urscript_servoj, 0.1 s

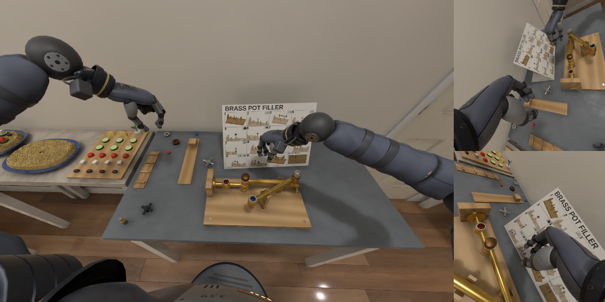R joints 77 43 -78 113 66 -63 27, 517 -73 182, 0 0 -100, 72 70 0, 10, tips 15 31 127, 23 70 129, 5 41 113, -10 41 61, -21 40 55. L joints 100 79 -79 114 106 -71 -8, 460 300 322, 0 0 -100, -71 71 0, 22, tips 15 -28 125, 23 -65 126, 6 -65 125, -10 -40 66, -21 -39 59. Torso joints 759. Base. Camera 129 13 610, 67 11 -73, 16 -99 0
servoj([1.3420, 0.7480, -1.3603, 1.9640, 1.1585, -1.0993, 0.4704]) # right
rq_move(227) # right
set_thumb([0.015, 0.031, 0.127]) # right
set_index([0.023, 0.070, 0.129]) # right
set_middle([0.005, 0.041, 0.113]) # right
set_ring([-0.010, 0.041, 0.061]) # right
set_little([-0.021, 0.040, 0.055]) # right
servoj([1.7421, 1.3806, -1.3771, 1.9915, 1.8444, -1.2440, -0.1438]) # left
rq_move(196) # left
set_thumb([0.015, -0.028, 0.125]) # left
set_index([0.023, -0.065, 0.126]) # left
set_middle([0.006, -0.065, 0.125]) # left
set_ring([-0.010, -0.040, 0.066]) # left
set_little([-0.021, -0.039, 0.059]) # left
set_torso([0.759])
set_base([0.000, 0.000, 0.0000])

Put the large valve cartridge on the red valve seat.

rq_move(84) # right
set_thumb([0.015, -0.010, 0.124]) # right
set_index([0.019, 0.102, 0.126]) # right
set_middle([0.006, 0.043, 0.077]) # right
set_ring([-0.010, 0.040, 0.065]) # right
set_little([-0.021, 0.039, 0.058]) # right
set_thumb([0.016, -0.029, 0.124]) # left
set_index([0.023, -0.065, 0.125]) # left
set_base([0.000, 0.000, -0.0003])
